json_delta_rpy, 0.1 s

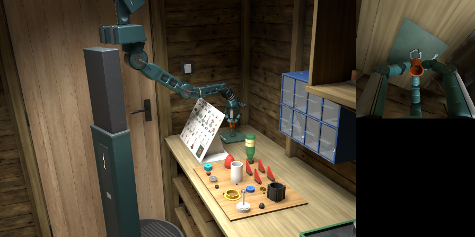R 665 -155 914, 0 0 -100, -91 42 0, 29, tips 0 -21 152, 21 12 152, -20 12 152. Base. Camera -850 -1470 1627, 60 74 -32, 76 -64 -5

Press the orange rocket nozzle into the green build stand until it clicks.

{"arm": {"position": {"x": 0.2, "y": 0.1, "z": -4.7}, "grip": 0.09}}
